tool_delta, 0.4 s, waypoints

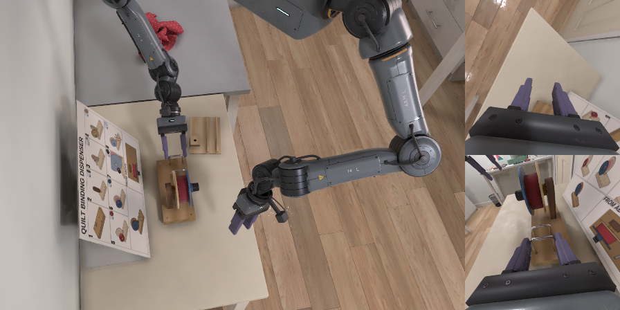R -77 1226 692, 17 43 -89, -98 0 -19, 49. L 125 1146 425, -26 91 -33, -78 -40 -48, 42. Base. Camera 1299, 8 87 49, 100 -9 0

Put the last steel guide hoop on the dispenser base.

R483500508501501500490 L500500500 B500500500
